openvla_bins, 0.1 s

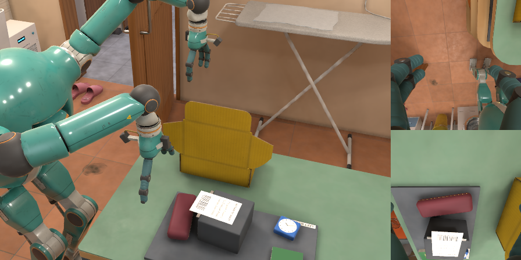R -101 121 1057, 7 81 58, 26 -58 77, 126, tips 0 -93 133, 12 94 134, -12 94 134. L 6 -208 1379, -1 81 59, -43 53 -73, 94, tips 0 58 146, 12 -54 147, -12 -54 147. Base. Camera 844, 1 -81 -59

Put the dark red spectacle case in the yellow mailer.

143 139 122 128 127 123 255 128 125 126 128 130 126 128 130 126 128 128 128 128 128 128 171 128 127 128 128 127 128 128 127 128 128 128 128
